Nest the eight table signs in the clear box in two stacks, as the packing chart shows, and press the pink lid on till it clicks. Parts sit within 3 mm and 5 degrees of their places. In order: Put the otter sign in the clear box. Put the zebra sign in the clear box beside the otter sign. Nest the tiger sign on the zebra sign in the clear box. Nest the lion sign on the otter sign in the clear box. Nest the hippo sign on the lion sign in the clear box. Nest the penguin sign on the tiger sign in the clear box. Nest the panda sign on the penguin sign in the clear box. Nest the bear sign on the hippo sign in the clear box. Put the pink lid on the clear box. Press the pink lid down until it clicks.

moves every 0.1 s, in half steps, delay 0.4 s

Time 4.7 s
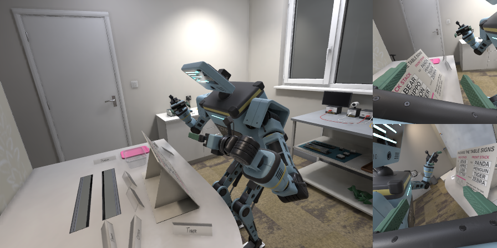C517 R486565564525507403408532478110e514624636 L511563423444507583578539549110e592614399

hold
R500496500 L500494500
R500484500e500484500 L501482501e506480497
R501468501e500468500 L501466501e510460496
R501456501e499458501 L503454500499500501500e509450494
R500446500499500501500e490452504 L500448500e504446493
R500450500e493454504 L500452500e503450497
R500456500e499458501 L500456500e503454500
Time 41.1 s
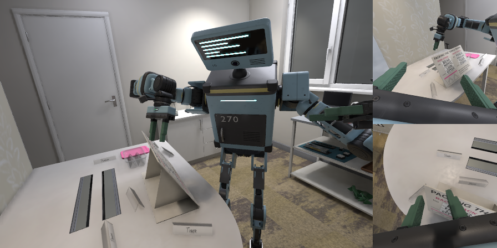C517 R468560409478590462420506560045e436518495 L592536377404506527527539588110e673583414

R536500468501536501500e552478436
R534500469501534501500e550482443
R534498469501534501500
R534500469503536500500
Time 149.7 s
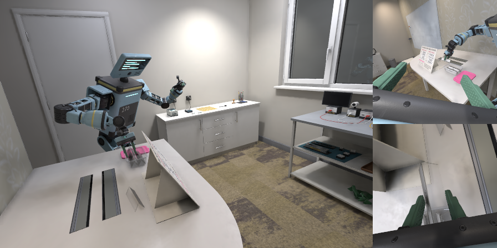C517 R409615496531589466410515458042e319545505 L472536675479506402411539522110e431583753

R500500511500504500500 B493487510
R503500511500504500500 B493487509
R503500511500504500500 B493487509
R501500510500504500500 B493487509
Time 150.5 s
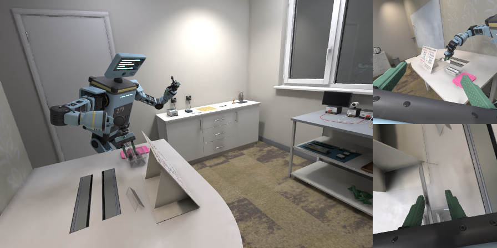C517 R409615496531589466410515458042e321545494 L461536673485506401409539516110e415583748

R500500508500504500500 B494489508
R501500510 B495489507
R501500510500502500500 B495490507
R501500507500502500500 B495491507
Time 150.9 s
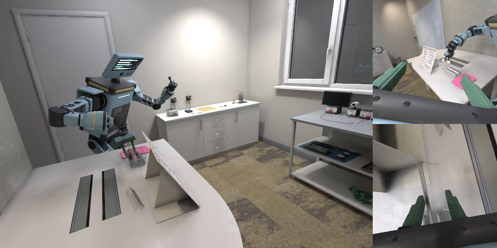C517 R409615496531589466410515458042e322545489 L456536672488506401409539514110e408583746

R501498507500502500500 B495491507
R500498508500502500500 B495491506
R501500507500504500500 B496491506
R501502507 B496492506
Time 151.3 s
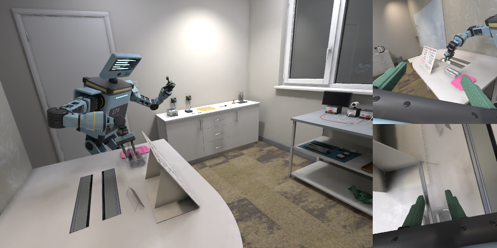C517 R409615495531589466410515458042e324546485 L452536671490506401409539512110e402583744

R503502506 B496493506
R501500507500502500500 B496493505
R500498506 B497493504
R500500503500502500500 B497494504
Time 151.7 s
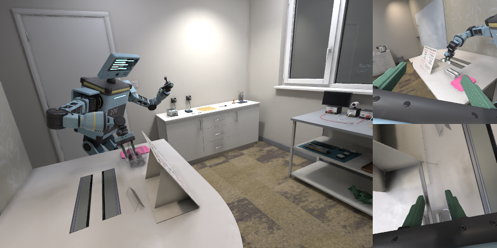C517 R409615496531589466410515458042e325546482 L448536670492506401409539510110e396583742

R501500504 B497494504
R501500507 B497495504
R500500506500502500500 B497495504
B498496503
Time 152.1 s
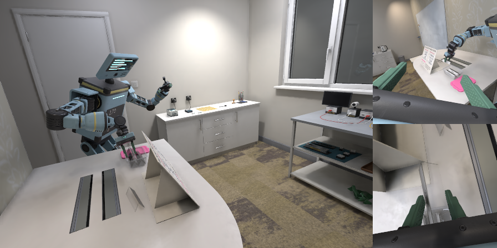C517 R409615496531589466410515458042e326547479 L445536669494506400408539508110e392583740

R500500503 B498496502
B498497502
R500500503 B499497502
R500498503500502500500 B499498502
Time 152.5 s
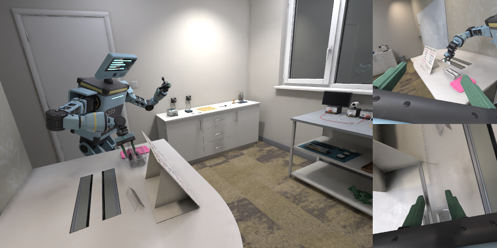C517 R409615496531589466410515458042e327547477 L443536669495506400408539507110e389583739

R501500501
R501500501 B499499501
hold
hold
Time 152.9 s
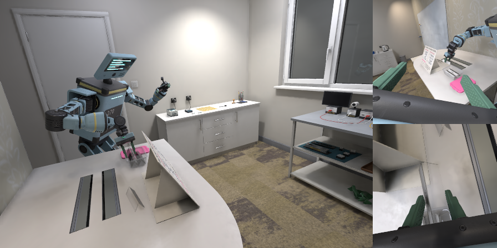C517 R409615495531589466411515458042e328547476 L441536668495506400408539507110e388583738

hold
hold
hold
hold
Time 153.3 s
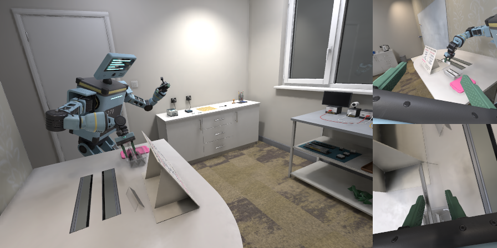C517 R409615496531589466410515458042e328547476 L441536668496506400408539506110e387583738

R498504521
R498508544
R496510568
R494512583
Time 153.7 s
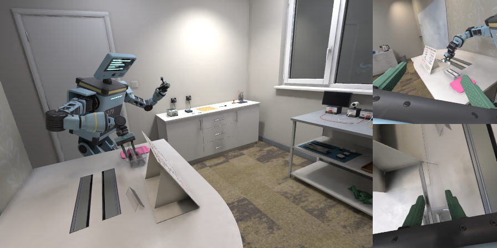C517 R409615496531589466410515458042e328547476 L441536668496506400408539506110e387583738

R493516593
R493516590e566530522
R496512573e559520521
R498508552
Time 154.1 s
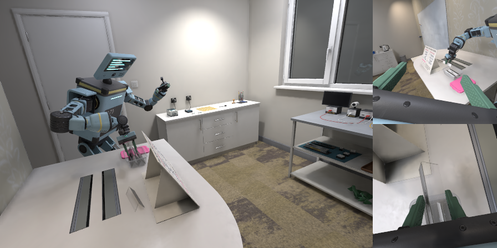C517 R409617507531589466410515458042e333550477 L441536668496506400408539506110e387583738

R498504527
R498502507501500501500
R500500500
hold
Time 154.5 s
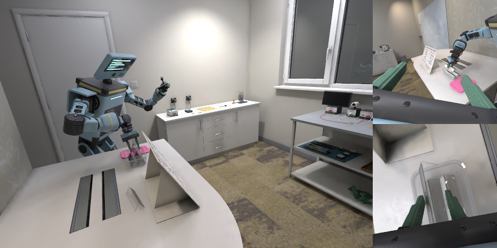C517 R407620525531589466410515458042e346556481 L441536668496506400408539506110e387583738

hold
hold
R508520509
R515540516
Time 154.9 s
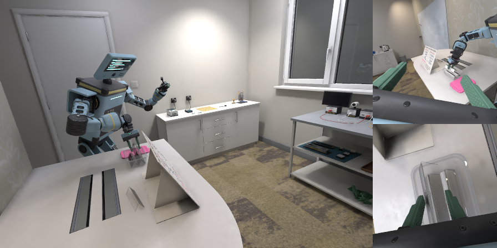C517 R407620527530589466410515458042e349557482 L441536668496506400408539506110e387583738

R513552513
R504554504
R499542501
R499526501
R500514500
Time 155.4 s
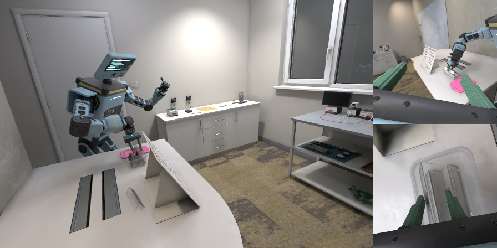C517 R409626529530589466410515458041e351559484 L441536668496506400408539506110e387583738

R497510500500500500500
hold
hold
R496504499500500500503
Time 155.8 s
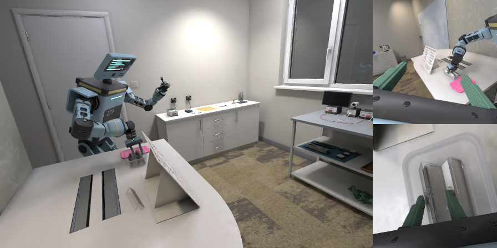C517 R410633529531589466410515458041e353564485 L441536668496506400408539506110e387583738

hold
R499502499
R500486500
R500466500
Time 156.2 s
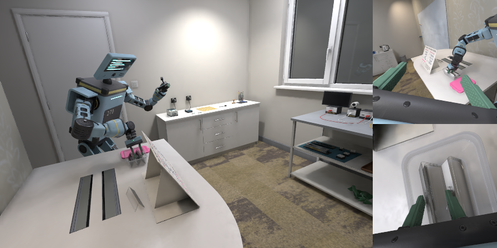C517 R410633529531589465410515458042e353564486 L441536668496506400408539506110e387583738

R501434499e499466490
R502414493e495456486
R505416468500500503500e479454481
R509436441498498507500e464458477
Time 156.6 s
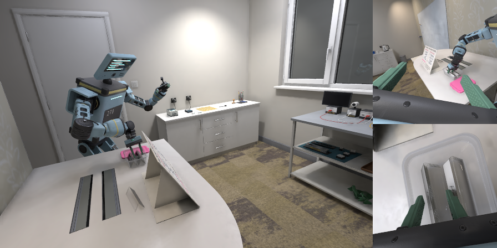C517 R409632529531589465410515458044e352564485 L441536668496506400408539506110e387583738

R516468415497496508500e452466477
R517500400497494508500e448478481
R517512394496494507500e454486486
R517514394496496507500e466486491
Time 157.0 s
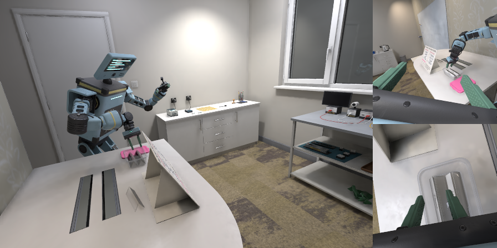C517 R410615524530589466410514458044e350555482 L441536668496506400408539506110e387583738

R519514396496496507500e473488492
R519514396494496508500e482496495
R517514394494494508500
R517514394496494507500
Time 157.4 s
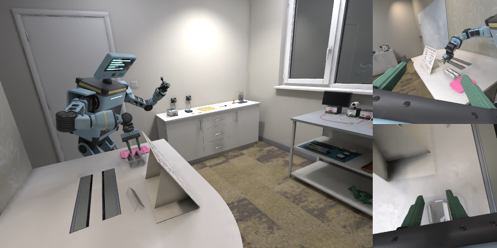C517 R414614502525590464411507454044e340550478 L441536668496506400408539506110e387583738

R517512394496496507500
R519512396494496508500
R519514398494494508500
R519514396494494508500
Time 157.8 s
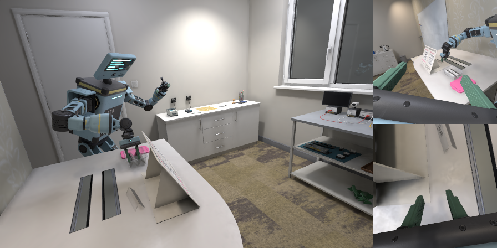C517 R417617482521590462413500451044e335548477 L441536668496506400408539506110e387583738

R519514396494496506500e534504509
R519514398494496506500
R517510417494496506500
R511508442496496504500
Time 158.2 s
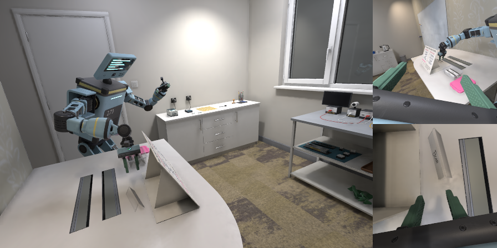C517 R421620456516590460415492448044e337550477 L441536668496506400408539506110e387583738

R506504469
hold
R501500501
hold
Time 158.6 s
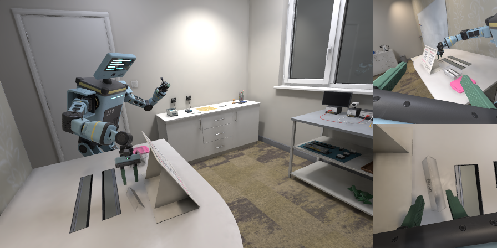C517 R425623435513589457417486446044e346551480 L441536668496507400408539506110e387583738

hold
hold
R501500501
hold
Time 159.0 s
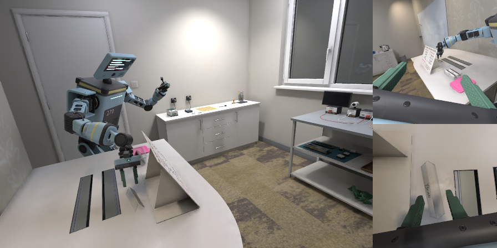C517 R425623433513589456418485445044e348552481 L441536668496506400408539506110e387583738

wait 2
R507522490500500500507
R513546482
R517566478499502501500
R517572475
R512558483
R506536492
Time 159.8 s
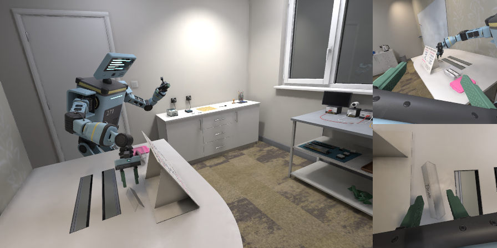C517 R426624432513589456418486445052e349553482 L441536668496506400408539506110e387583738

R501516496
hold
hold
R501512499499500501497
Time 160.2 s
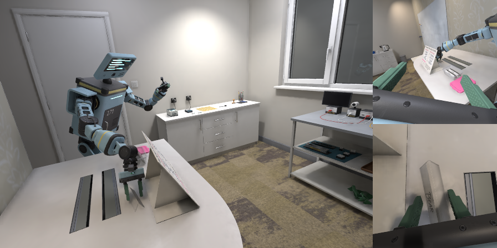C517 R429638428512589456417485446051e361562489 L441536668496507400408539506110e387583738

hold
R499510496499502501497
hold
R497510494500500503497
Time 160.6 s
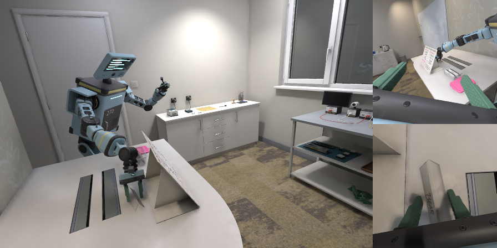C517 R429639427513589456417485446051e361563490 L441536668496506400408539506110e387583738

hold
R494510494499502501497
hold
R494510494
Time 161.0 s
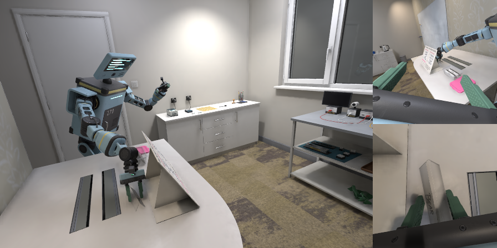C517 R430639428514589456417486446045e362563490 L441536668496506400408539506110e387583738

hold
R494506494
R494484494
R494456494
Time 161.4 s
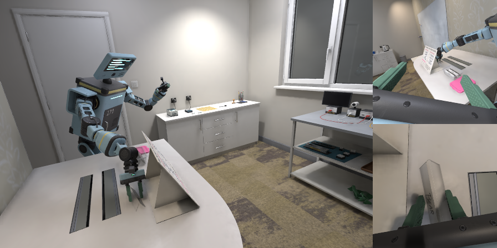C517 R430639428514589456417486445042e362563490 L441536668496506400408539506110e387583738

R496420504
R488402517
R475412535
R461434552499502501500
R448460567500504500500
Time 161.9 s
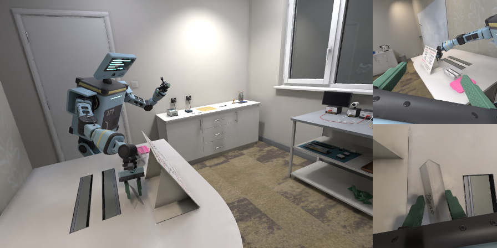C517 R429633427513589456417485446042e359560488 L441536668496506400408539507110e387583738

R439480581501504501500
R435494591501504501500
R438500594501506501500
R443504597501506501500
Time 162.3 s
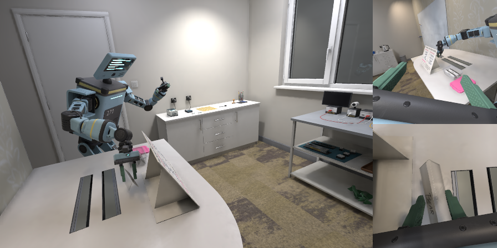C517 R423616436513588455416485447042e346550480 L441536668496506400408539506110e387583738

R450506601501504501500
R459506604501504501500
R467506607501504501500e506498500
R474510608501506501500
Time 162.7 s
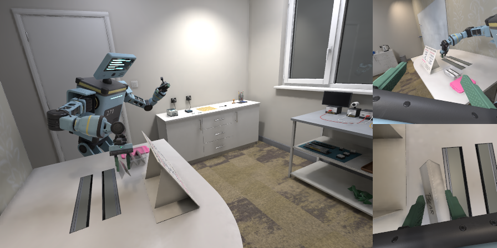C517 R410614456511588455415485450042e330547476 L441536668496506400408539506110e387583738

R484510610
R493512610501504501500
R498512610501506501500
R501514610e577526523
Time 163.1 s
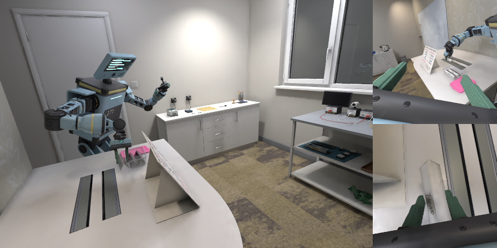C517 R402616479510589455413485453042e327546476 L441536668496506400408539506110e387583738

R505512609500504500500e583526528
R506510592500504500500e574526531
R503508572e558522528
R502504542501502501500e535512519
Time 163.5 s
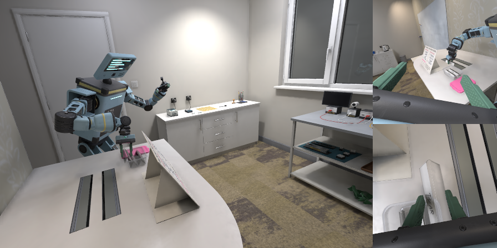C517 R401618503508589455411485456042e338550478 L441536668496506400408539506110e387583738

R498502516
R499502501
hold
hold
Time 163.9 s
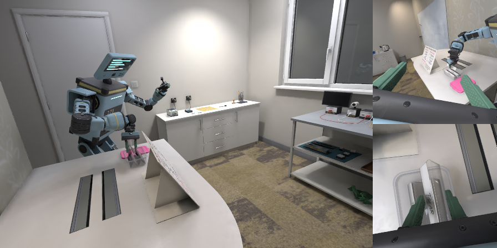C517 R402620522507589454411485458042e354556484 L441536668496506400408539506110e387583738

R493512504500500497500
R480530511501500496500
R481544510
R491552503
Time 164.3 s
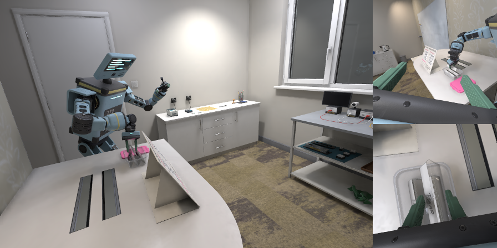C517 R402620522506589455410485458042e355556485 L441536668496506400408539506110e387583738

R499546501
R499532501
R500516500
hold
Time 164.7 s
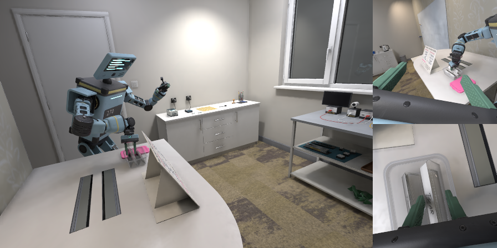C517 R399628524508589455410487458042e354559485 L441536668496506400408539506110e387583738

hold
R500500500500500500503
hold
hold
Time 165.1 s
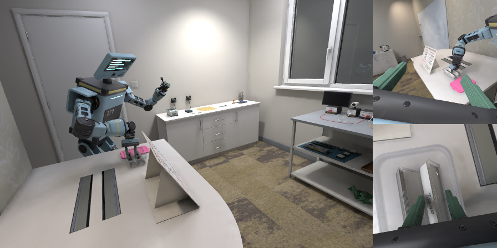C517 R398634524508589455410487458042e354563486 L441536668496506400408539506110e387583738

R500490500
R500476500
R501454499e502474493
R503434497
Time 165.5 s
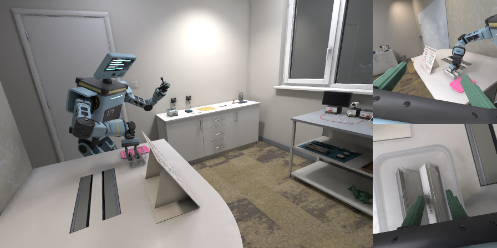C517 R398634524508589455410487458044e354563486 L441536668496506400408539506110e387583738

R510436493499500501500
R514450489499500504500
R513472490499500504500
hold
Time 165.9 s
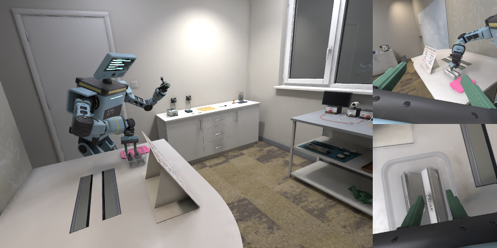C517 R399626524508589455410487458045e354560485 L441536668496506400408539506110e387583738

R501498499
hold
hold
hold
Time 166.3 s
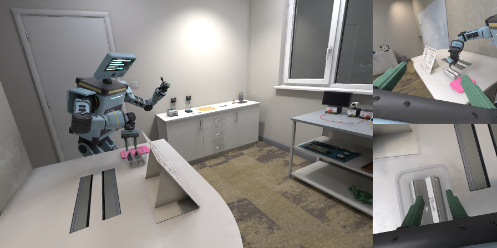C517 R401617522507589455410485458045e354555484 L441536668496506400408539506110e387583738

R504502510503492500540
R508504523507482502540
R514506537508474503540
R518506544511468503540
R518508547513466504532
